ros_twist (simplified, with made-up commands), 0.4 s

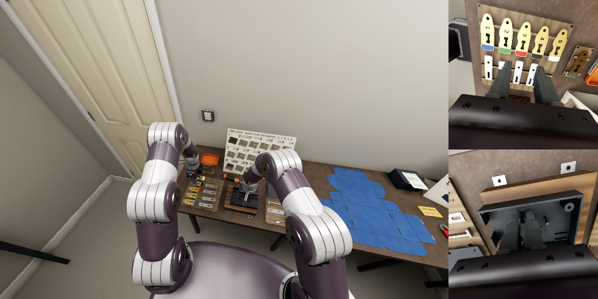R 429 -16 966, 1 0 -100, -3 100 0, 13. L 459 278 1031, 0 0 -100, 100 2 0, 38. Base. Camera 23 19 1745, 69 15 -70, 22 -98 0

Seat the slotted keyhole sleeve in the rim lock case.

right_twist: {linear: {x: -0.018, y: -0.001, z: -0.002}, angular: {x: 0.00, y: 0.00, z: -0.02}}
right_gripper: {position: 0.000}
left_twist: {linear: {x: 0.000, y: 0.000, z: 0.000}, angular: {x: 0.00, y: 0.00, z: 0.00}}
left_gripper: {position: 0.038}
cmd_vel: {linear: {x: 0.000, y: 0.000}, angular: {z: 0.000}}
